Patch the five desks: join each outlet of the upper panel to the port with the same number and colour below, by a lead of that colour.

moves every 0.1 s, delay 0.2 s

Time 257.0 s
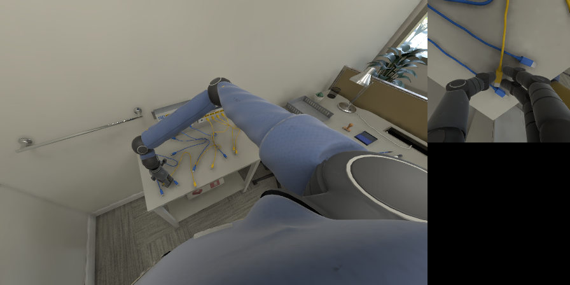C552 R426717345500600501593500463009t500483676i515516678m485514678e513586390 E473551

R499483499
R499478499
R501470500
R503462504500501500500e508475508
R509461514499505500500i500489496m500490496e517473510
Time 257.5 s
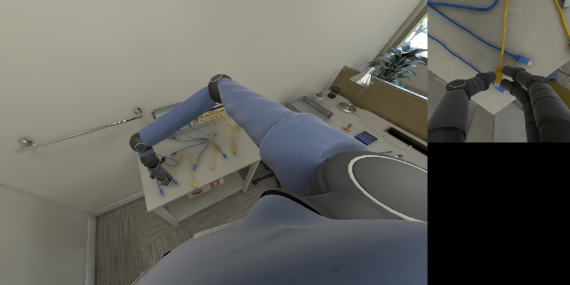C552 R426709345500600501593500463009t500483676i515516678m485514678e514581392 E473551

R516465524498509500500t500514494i500488495m500489496
R524468537498513500500t500516493i500487494m500487495
R530469547497516501500i500486494
R532470550497517501500
R532469550498517501500
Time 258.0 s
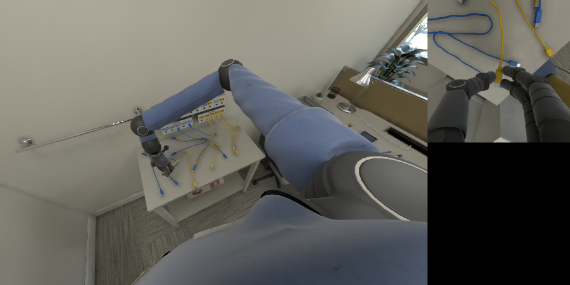C552 R435691358499600499586500449009t500483676i515516678m485514678e533568399 E473551

R529466548498517502500
R528463547498518502500t500512495i500490496m500491496e552478503
R524457544498518502500
R519450539499519501500t500511495
R513444533499525500500
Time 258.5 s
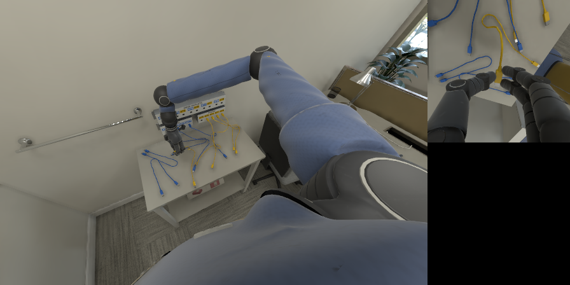C552 R450673385494600495565500424009t500483676i515516678m485514678e561557401 E473551

R506439526500530500500t500513495i500489496m500489496
R500436519500531499500t500515494i500488495m500488496e509470499
R495433515500530499500t500517493i500486495m500487495e500465498
R493433512500528499500
R493433510500528499500e496465497
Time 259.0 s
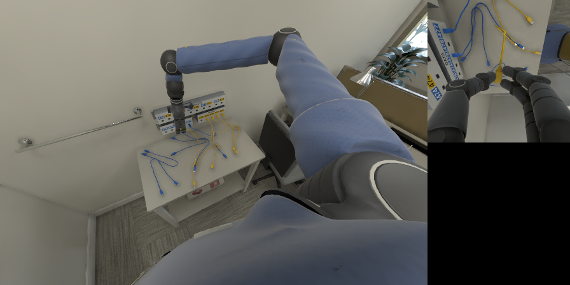C552 R455642400490599498521500402009t500483676i515516678m485514678e569542400 E473551

R493432511500528499500t500516493e493453495
R494433511500527499500e492443491
R502433512500527499500e499439486
R513434514500527499500e509440482
R528437516500526499500e522444479
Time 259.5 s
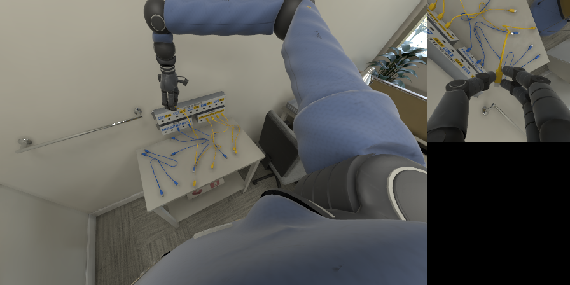C552 R452607407491600503470500404009t500483676i515516678m485514678e568515396 E473551

R541443517500524500500e532451477
R551456516500518500500e540464478
R556469514500513499500e544473478
R556485511e544479478
R555495510500502499500e546491481
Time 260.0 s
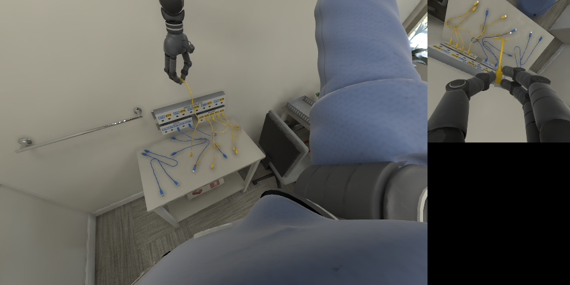C552 R472578416492599506434499425009t500483676i515516678m485514678e586491384 E473551

R557499508t500514494i500487495m500488496e548505485
R559500508t500511496i500490496m500491497e549513487
R561500509t500512495e549512484
R561501509t500514494i500488495m500489495e546507480
R561499508t500516494i500487495m500488495e544504477
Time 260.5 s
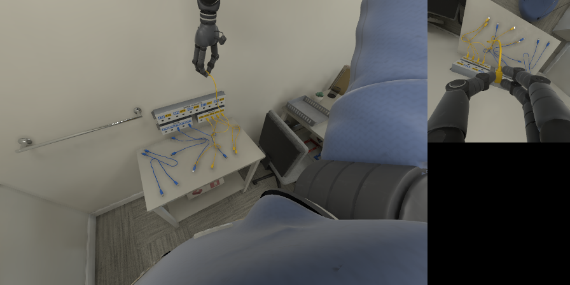C552 R503576422492600506431499427009t500483676i515516678m485514678e612491374 E473551

R561499508t500516493i500486494m500487495e541504476
R560499508e539504475
R560500509e536503475
R557500509e532502476
R551500508e527502478
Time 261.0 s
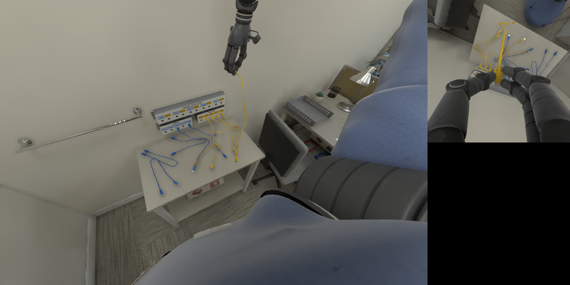C552 R536577428492599506432499427009t500483676i515515678m485514678e634493361 E473551

R541499506e520502483
R529498503e513501488
R515498501e506500494
Rt500515494i500487495m500488495
Rt500513495i500488495m500489496
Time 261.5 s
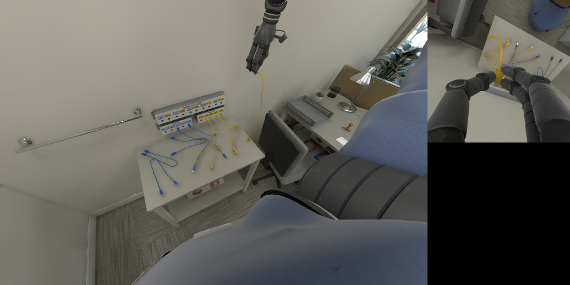C552 R558578432492600506431499427009t500483676i515515678m485514678e644494352 E473551

R499498498t500511496i500490496m500491497
hold
hold
hold
hold
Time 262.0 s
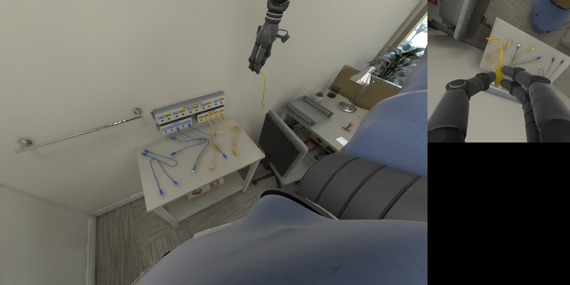C552 R559578432493600506431500427009t500483677i515515678m485514678e644493352 E473551

R499497498
hold
hold
hold
hold
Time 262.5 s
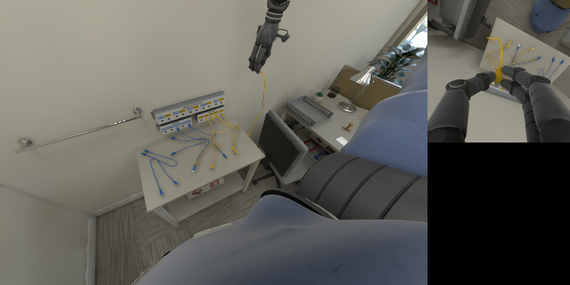C552 R559577432493600506431500427009t500483677i515515678m485514678e644493352 E473551

hold
hold
hold
hold
hold
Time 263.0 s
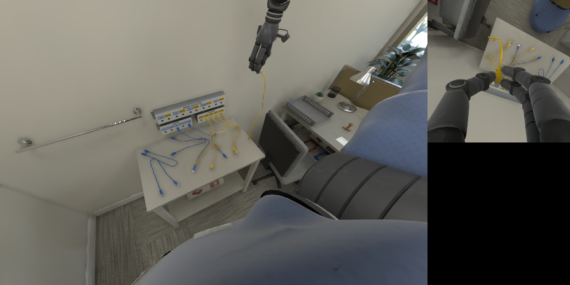C552 R559577432493600506431500427009t500483677i515515678m485514678e644493352 E473551

hold
hold
hold
hold
hold
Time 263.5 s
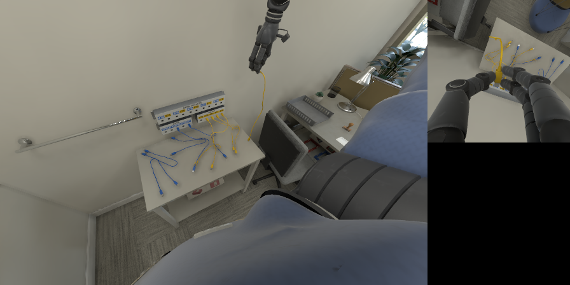C552 R559577432493600506431500427009t500483677i515515678m485514678e644493352 E473551

hold
hold
hold
hold
hold
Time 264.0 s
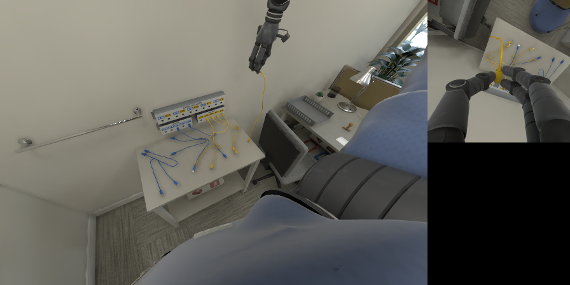C552 R559577432493600506431500427009t500483677i515515678m485514678e644493352 E473551

R499509498
R498522499
R495538502e501516509
R490549506e497516513
R485556510501501500500t500512495i500489496m500490496e490516518
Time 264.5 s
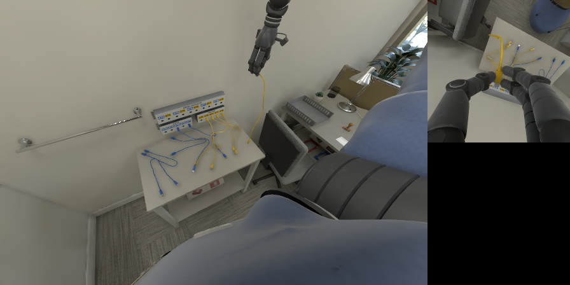C552 R558584432493600506431500427009t500483677i515515678m485514678e644497354 E473551

R480557514501502500500t500514494i500488495m500489495e483515523
R475557518501503501500t500516493i500487494m500488494e477515527
R473556520501504501500i500486494m500487495e472515529
R472555521501505501500e468516530
R471554521501504501500t500516493e465519531
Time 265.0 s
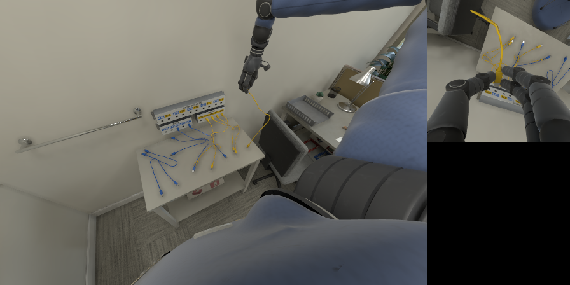C552 R549615440494600506429500430009t500483676i515515678m485514678e632503367 E473551

R469553521501504501500e463521531
R467553519501504501500e460523531
R463552514501504501500e460525529
R459551509502505500500e457527528
R455549504501505500500e454528527
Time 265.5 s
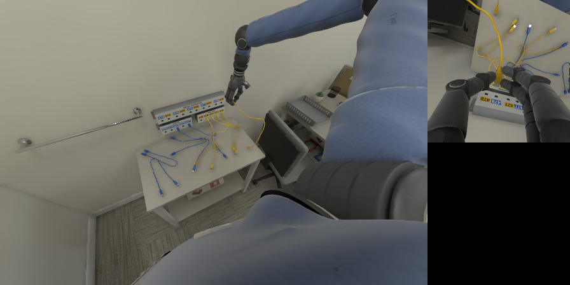C552 R533644452494600506424500435009t500483676i515515678m485514678e611512383 E473551

R451546499501505500500e451528525
R449543493501505500500e452529522
R447541489501505500500e454533519
R449537488500505500500e463543516
R454534490500504500500e472552513
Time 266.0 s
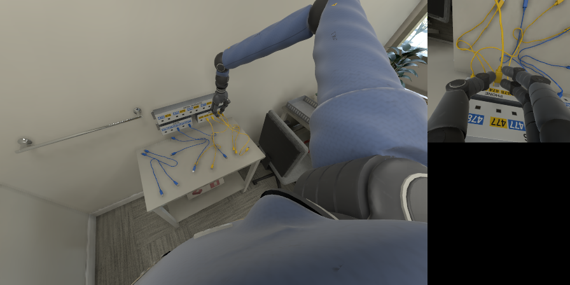C552 R509670452496600506418501442009t500483676i515515678m485514678e586526395 E473551

R464528495500503500500e475542509
R472524500
R479520508501501500500
R485518514t500511496i500490496m500491496
R489514515t500512495
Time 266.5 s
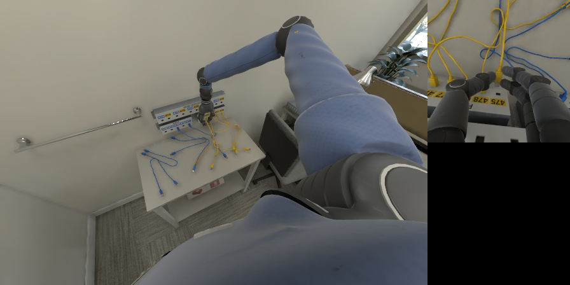C552 R489685450498600506415501447009t500483676i515515678m485514678e571542399 E473551

R492507514t500514494i500488495m500489495
R496502508t500512495i500489496m500490496
Rt500511496i500490496m500491497
hold
hold
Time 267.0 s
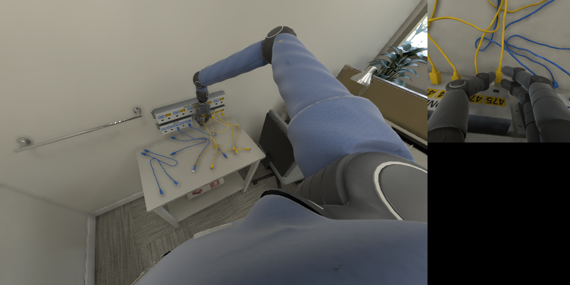C552 R485691457498600506415501448009t500483676i515515678m485514678e565547400 E473551

R497498501501500500500
R495499504502500499500
R495499504
R497499502
R500498501
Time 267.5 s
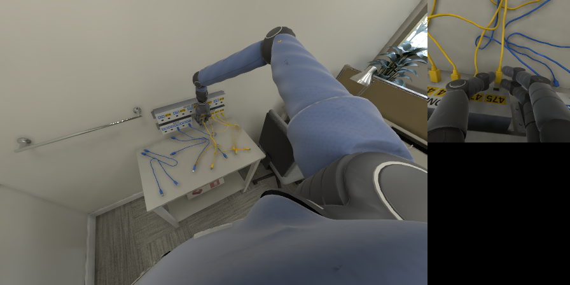C552 R483691459498600508415503447009t500483677i515515678m485514678e563547401 E473551

hold
hold
hold
R500497499499500501500
R500497500498499502500
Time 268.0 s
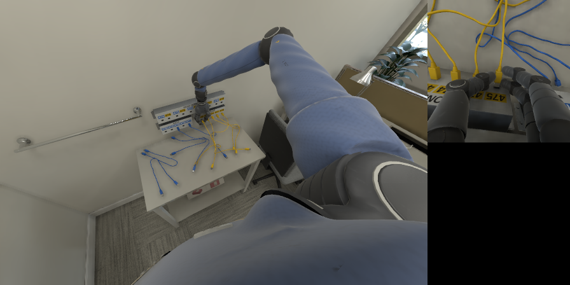C552 R483691459498600508415503448009t500483677i515515678m485514678e562547401 E473551

R499497502
R498498504
R496498505500498500500
R497498505500497500500
R498498504t500513495i500489496m500489496
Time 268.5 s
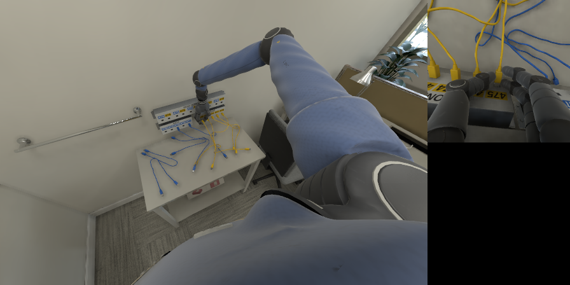C552 R483691461496600506416500446009t500483677i515515678m485514678e562547401 E473551

Rt500515494i500488495m500488495
Rt500516493i500486494m500486494
hold
Rt500512495i500489496m500490496
Rt500504499i500496499m500497499
Rt500499500i500501500m500501500
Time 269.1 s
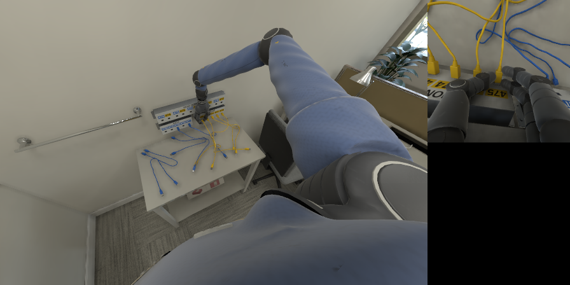C552 R482691462496600507417500444009t500483676i515515678m485514678e562548401 E473551

Rt500498500i500502500m500502500
Rt500497500i500503500m500503500
Rt500497500i500503500m500503500
Rm500503500
Ri500500499m500504501
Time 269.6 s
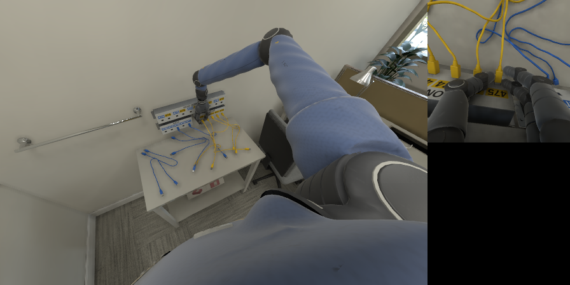C552 R482691462496600507417501444015t500480677i515519678m485516678e562548401 E473551

Ri500499500
R499497499m500504501
R500498497499499500500
R502499495500495500500
R504500492503491499500m500502500
R505500490505487499500e514506500
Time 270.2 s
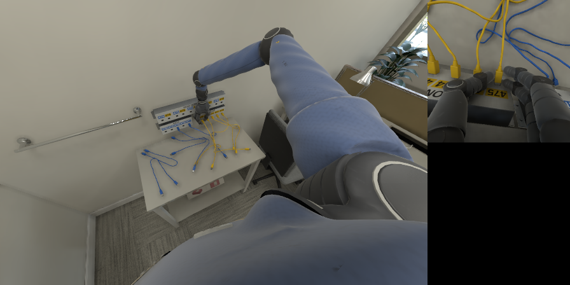C552 R483691461496600507419501442018t500478677i515519678m485520678e563547400 E473551

R506500490505486500500i500501500
R507501490505485500500e519509499
R505503490506485500500m500499500e520513498
R505502491505486501500e523515497
R505501493504488501500e519511497
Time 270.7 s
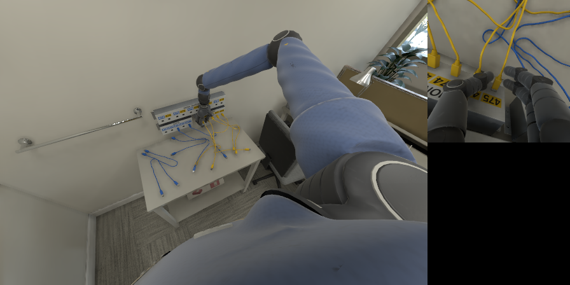C552 R486694457494599516436508423019t500478677i515520678m485521678e573550400 E473551

R503499495503493501500
hold
hold
hold
hold
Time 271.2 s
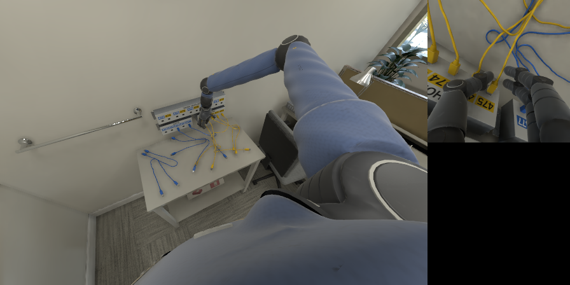C552 R487695455491598519445511417019t500478677i515520678m485520678e579552399 E473551

hold
R500498500
R500498500
hold
hold
